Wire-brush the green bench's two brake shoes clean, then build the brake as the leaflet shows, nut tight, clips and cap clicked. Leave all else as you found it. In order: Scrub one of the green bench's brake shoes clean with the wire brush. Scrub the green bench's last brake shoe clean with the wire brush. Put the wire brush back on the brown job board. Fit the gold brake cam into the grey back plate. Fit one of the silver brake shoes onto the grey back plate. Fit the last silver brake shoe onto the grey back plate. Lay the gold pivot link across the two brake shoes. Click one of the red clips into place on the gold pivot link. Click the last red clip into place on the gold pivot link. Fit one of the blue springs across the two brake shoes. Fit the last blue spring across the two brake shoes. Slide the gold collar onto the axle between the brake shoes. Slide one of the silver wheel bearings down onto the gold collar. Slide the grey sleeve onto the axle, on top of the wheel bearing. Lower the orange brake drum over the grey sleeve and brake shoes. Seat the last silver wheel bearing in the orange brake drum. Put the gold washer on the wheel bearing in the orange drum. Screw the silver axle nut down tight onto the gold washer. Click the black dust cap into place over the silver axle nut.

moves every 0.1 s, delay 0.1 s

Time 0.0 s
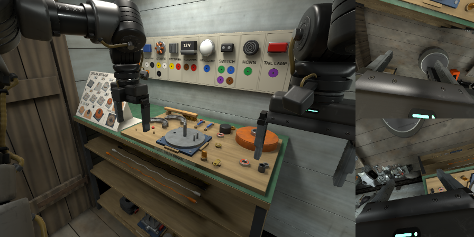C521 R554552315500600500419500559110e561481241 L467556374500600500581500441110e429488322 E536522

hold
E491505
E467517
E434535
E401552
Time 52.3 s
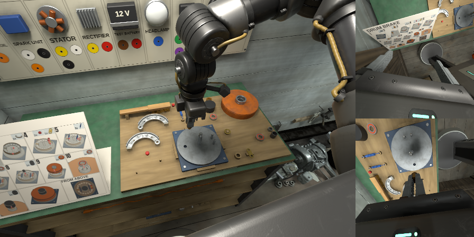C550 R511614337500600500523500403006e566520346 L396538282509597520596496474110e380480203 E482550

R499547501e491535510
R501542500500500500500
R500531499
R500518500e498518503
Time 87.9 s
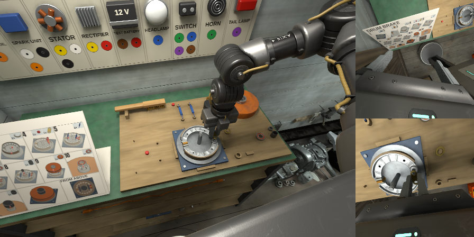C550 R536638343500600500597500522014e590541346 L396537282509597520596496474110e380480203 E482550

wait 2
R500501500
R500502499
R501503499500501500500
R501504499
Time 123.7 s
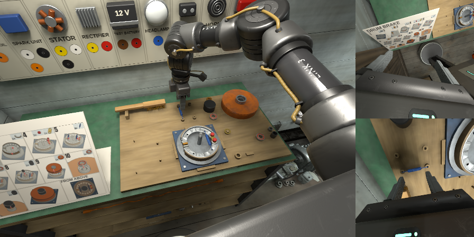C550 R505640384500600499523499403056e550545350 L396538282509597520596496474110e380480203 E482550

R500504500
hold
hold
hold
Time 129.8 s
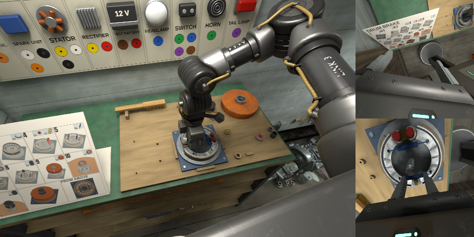C550 R514642337500600500523500403043e566544351 L396538282509597520596496474110e379480203 E482550

R500503500
R500503500
R500504500
hold
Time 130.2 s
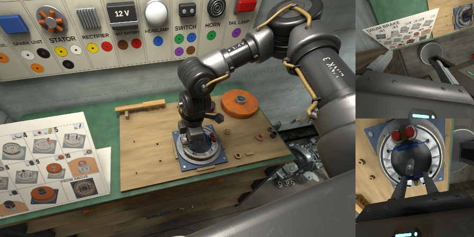C550 R514643338500600500523500403043e566545351 L396538282509597520596496474110e379480203 E482550

R501505500
R501506500e498501500
R501507500
R501506500
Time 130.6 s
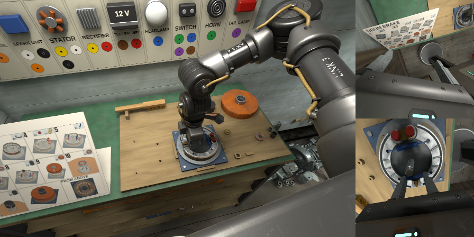C550 R514644338500600500523500403043e566545351 L396538282509597520596496474110e379480203 E482550

R501507500
R501508500
R501508499
R501508499
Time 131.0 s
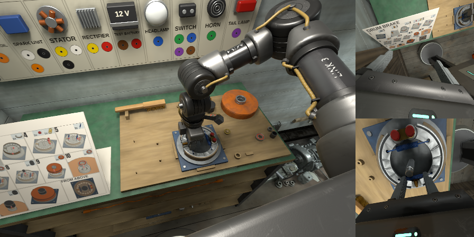C550 R514644338500600500523500403043e565545351 L396538282509597520596496474110e379480204 E482550

hold
R501507500
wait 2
R501504500
R501501500500500500510
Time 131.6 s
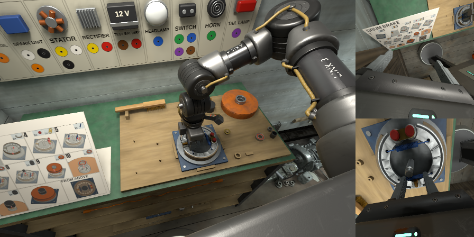C550 R514645338500600500523500403043e565545351 L396538282509597520596496474110e379480204 E482550

R501500500500500500507
hold
hold
hold
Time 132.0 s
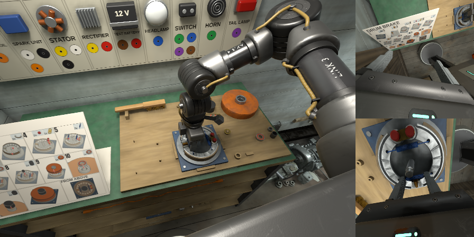C550 R514644337500600500523500403050e566545351 L396538282509597520596496474110e379480203 E482550

hold
R500488500
R500475500
R501463503
R503460507
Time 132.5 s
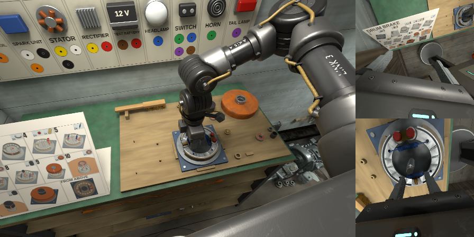C550 R514640337500600500523500403050e566541350 L396538282509597520596496474110e379480203 E482550

R508470519500496500500
R513484532500491500500e517485495
R517496543500488500500
R518502549500487500500
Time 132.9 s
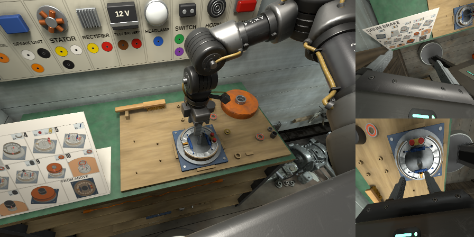C550 R517627346500600500529500404050e573532349 L396538282509597520596496474110e379480203 E482550

R520505550500487500500
R520505549500488500500
R520505549501488500500
R520505550501487499500
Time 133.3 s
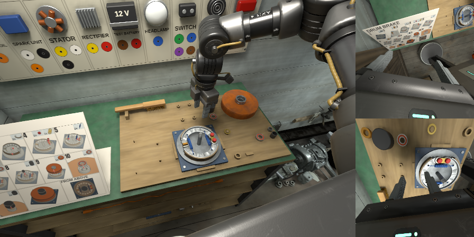C550 R525628366499600499546499411050e578533348 L396538282509597520596496474110e379480203 E482550

R519505550501487499500e490502502
R518504550501487500500e488507503
R519504549501488500500e485512504
R519507547501488500500e480517505
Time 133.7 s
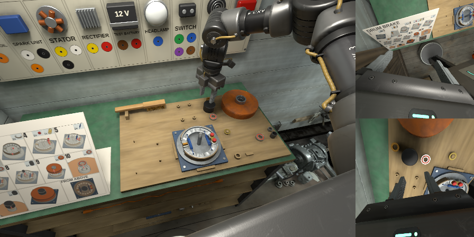C550 R534630388500600500562500422050e575536349 L396538282509597520596496474110e379480203 E482550

R515514541501489500500e476526506
R511522531500492500494e473530505
R506527517500496499500e479528504
R501526506
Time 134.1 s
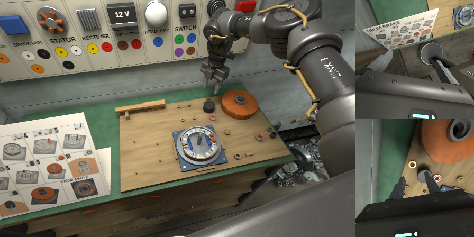C550 R541636405499600499573500432050e565546351 L396538282509597520596496474110e379480203 E482550

R500518500
R500511499
R500504500
hold
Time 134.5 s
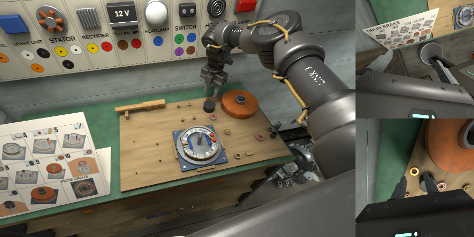C550 R541644406500600500574500433044e562552351 L396538282509597520596496474110e379480203 E482550

hold
hold
hold
R500505500
R500512500
